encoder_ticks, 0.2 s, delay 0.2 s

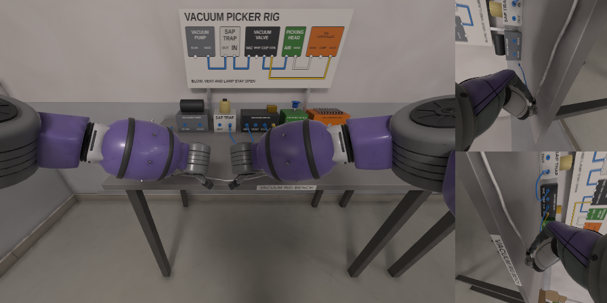R joints 136 18 -119 88 45 -91 58, 652 -174 33, 6 -76 -64, 100 5 4, 1, tips 14 36 123, 16 59 124, 6 45 64, -10 42 56. L joints 139 23 -123 90 45 -87 58, 653 211 33, 6 77 -64, -100 4 -4, 0, tips 14 -36 124, 16 -58 124, 7 -45 63, -10 -42 56. Torso joints 273. Base. Head 0 31. Camera 216 0 378, 86 0 -52, 0 -100 0
3601,2253,690,3045,2563,1018,2709,1,14,36,123,16,59,124,6,45,64,-10,42,56,3624,2304,653,3074,2558,1053,2712,0,14,-36,124,16,-58,124,7,-45,63,-10,-42,56,273,0,0,2048,2049,2401

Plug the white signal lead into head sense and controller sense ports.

3706,2349,690,3199,2533,1123,2612,0,15,40,122,17,53,123,6,45,64,-10,42,56,3724,2408,662,3221,2520,1157,2604,0,15,-41,123,17,-52,123,7,-45,63,-10,-43,56,273,0,0,2048,2049,2401
